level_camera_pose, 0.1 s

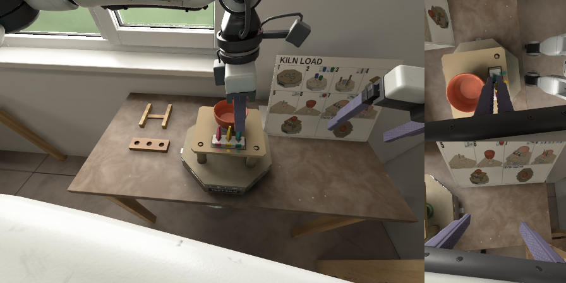R 356 286 250, 9 95 29, 95 0 -30, 112. L 68 290 272, 14 99 -2, -7 -1 -100, 8. Base. Camera 524, 0 80 60, 100 0 0
R589571313509595529595500470112 L517572318514599498493499400008 B500500500

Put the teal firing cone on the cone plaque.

R589572313 L517573318514599499492500400007
